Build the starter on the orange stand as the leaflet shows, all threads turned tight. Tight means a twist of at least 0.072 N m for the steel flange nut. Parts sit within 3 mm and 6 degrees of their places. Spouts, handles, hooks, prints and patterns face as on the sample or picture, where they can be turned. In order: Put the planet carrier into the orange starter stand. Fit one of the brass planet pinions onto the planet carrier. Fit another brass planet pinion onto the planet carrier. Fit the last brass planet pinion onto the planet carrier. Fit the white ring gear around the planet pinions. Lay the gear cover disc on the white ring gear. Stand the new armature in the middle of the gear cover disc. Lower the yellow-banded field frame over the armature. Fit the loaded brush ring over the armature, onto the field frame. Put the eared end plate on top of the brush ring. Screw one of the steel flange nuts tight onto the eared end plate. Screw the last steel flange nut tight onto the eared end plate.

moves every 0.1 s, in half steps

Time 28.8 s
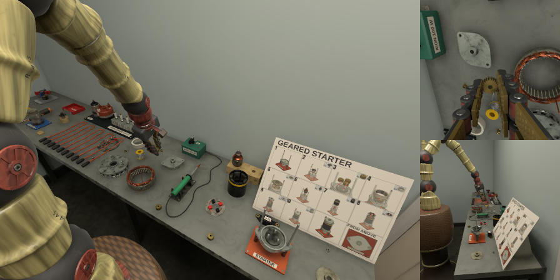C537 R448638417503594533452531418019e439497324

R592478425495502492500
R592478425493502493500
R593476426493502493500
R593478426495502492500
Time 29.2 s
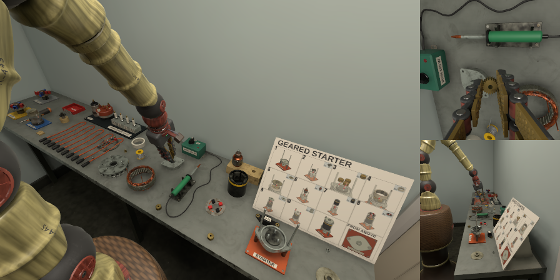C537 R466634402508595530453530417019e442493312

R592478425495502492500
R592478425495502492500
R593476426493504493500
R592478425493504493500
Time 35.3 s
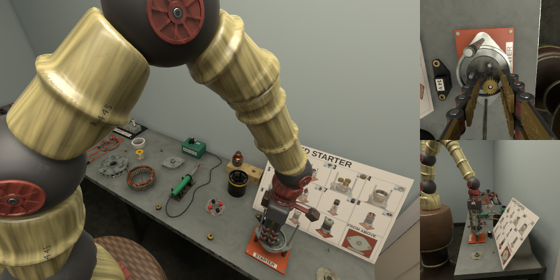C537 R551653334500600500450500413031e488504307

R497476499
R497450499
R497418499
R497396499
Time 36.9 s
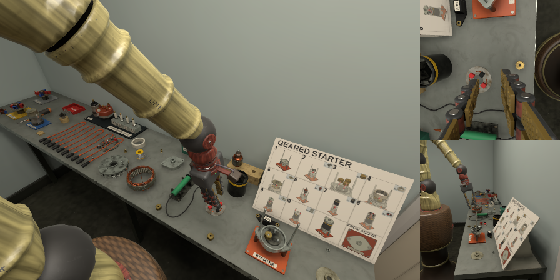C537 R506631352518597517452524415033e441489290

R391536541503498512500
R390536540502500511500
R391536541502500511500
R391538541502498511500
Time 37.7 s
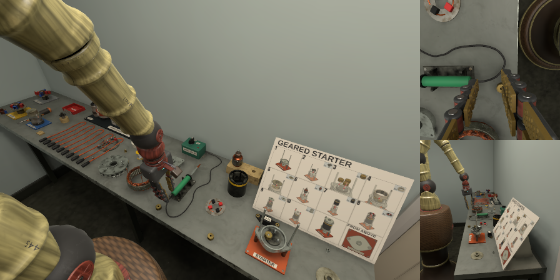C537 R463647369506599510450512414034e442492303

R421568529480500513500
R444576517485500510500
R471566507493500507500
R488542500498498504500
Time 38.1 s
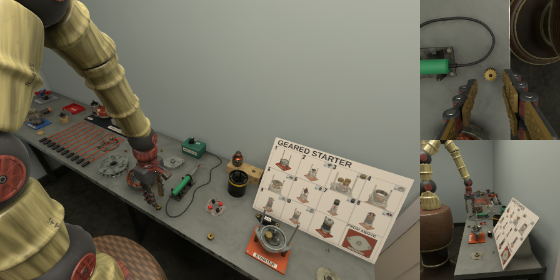C537 R453661372501600500450501414037e443499323

R500520496
R501504497501500502500
hold
hold
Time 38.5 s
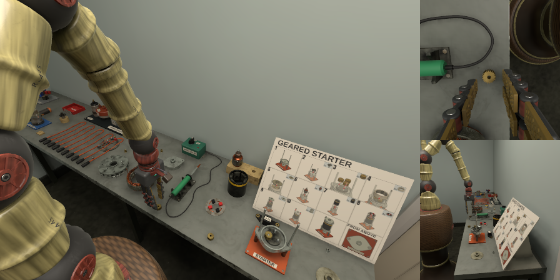C537 R453663372500600500450500413037e444500326

hold
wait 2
R502496496
hold
hold
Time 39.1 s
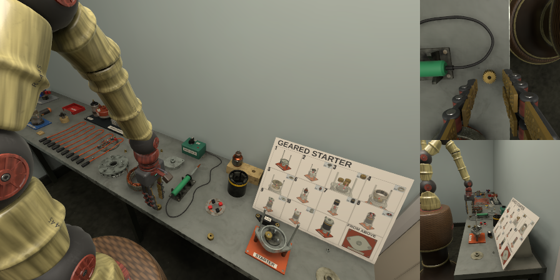C537 R453663372500600500450500413037e444500326

hold
R502510499
R502522499
R501532497
R501534497
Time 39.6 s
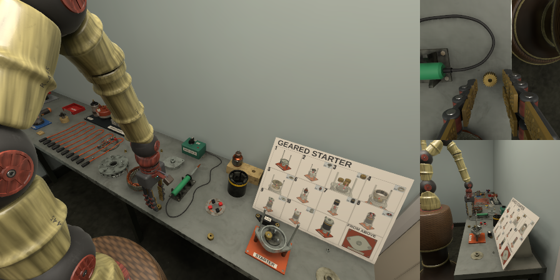C537 R453667372500600500450500413037e445503330

R501532497
R502524499
R501512497
hold
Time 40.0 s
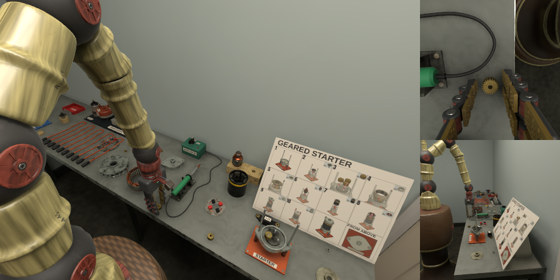C537 R453673372500600500450500413037e446506335

hold
R499496498500500500473
hold
hold
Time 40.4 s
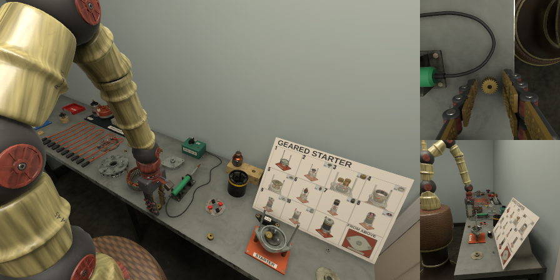C537 R453673372500600500450500413036e446506335

hold
hold
hold
hold
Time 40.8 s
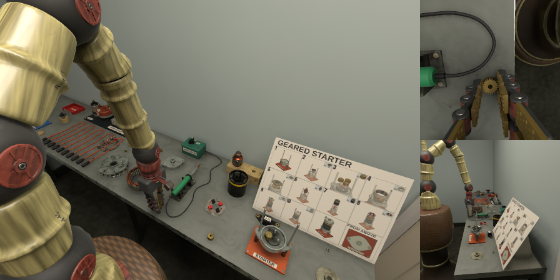C537 R453673372500600500450500413020e446506335

hold
hold
hold
R501480497
R503458498
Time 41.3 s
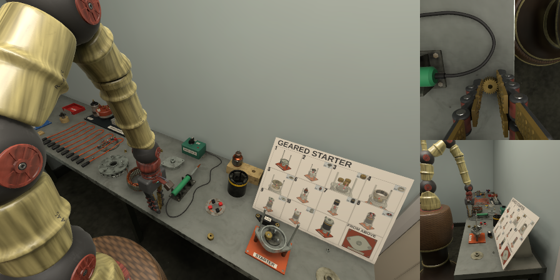C537 R453672372500600500450500413020e446506334

R511430495506500498500
R523412488509500496500
R544406479516500495500
R564412473521500491500
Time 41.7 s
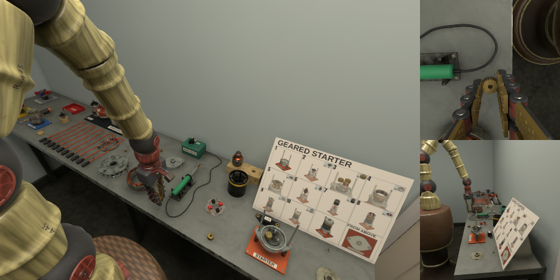C537 R458656370502600507450507414020e444496315

R582428469521500489500
R593444464516500488500e493478422
R600454460507500488500e497486447
R603458457500502488500
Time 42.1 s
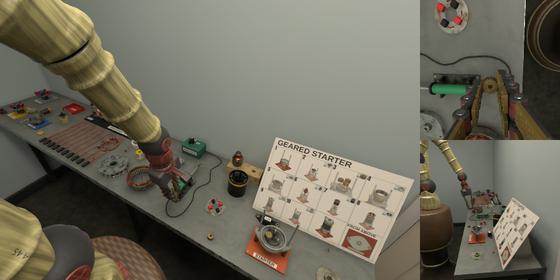C537 R475644364508598519451521415020e442491297

R605458456498502489500
R604456455496502491500
R604456455496502491500
R604458455496502491500
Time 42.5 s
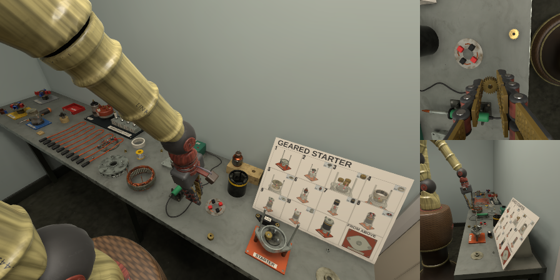C537 R493637357513597518452522415020e441489291

R605458456498502489500
R602458456497502488500
R602456456497500488500
R602456456495500489500
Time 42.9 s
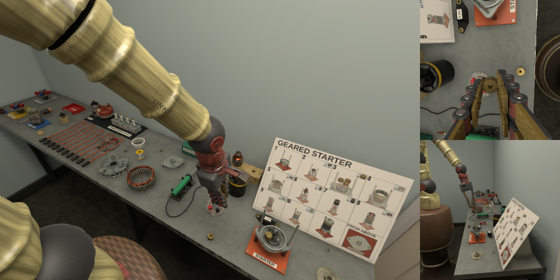C537 R516627347520596518453525415020e442489290

R605458456496502491500
R605462456495502492500
R606470454494502494500
R606484454492502498500
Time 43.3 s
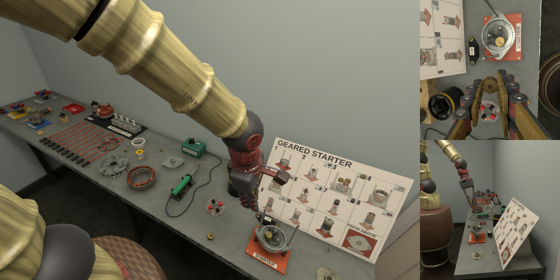C537 R537620339525596515454525415020e447489291

R600512455488502510500
R591542461484500520500
R570574469482500528500
R545594478483500530500
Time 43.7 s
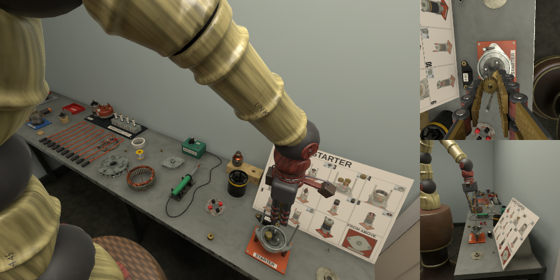C537 R553624332515599507452514414020e470494298

R520598487489500524500
R505590492494500513500
R495566496
R494544499
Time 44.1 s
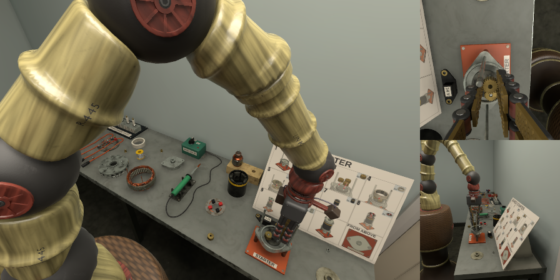C537 R558645330500600500450500413020e487503304

R497520499
hold
hold
hold
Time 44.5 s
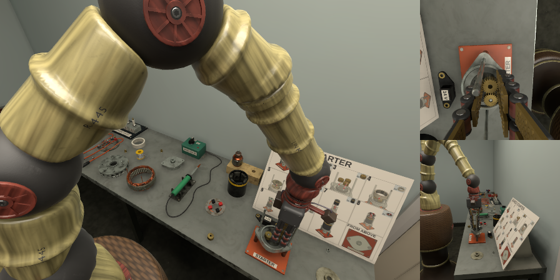C537 R558648330501600500450501413020e489504304

hold
hold
R496496500
R494496502
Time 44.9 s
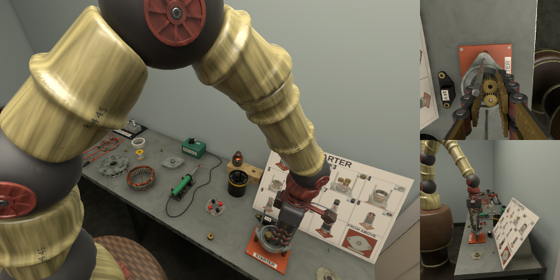C537 R558648330500600500450500413020e489504304

hold
hold
hold
hold
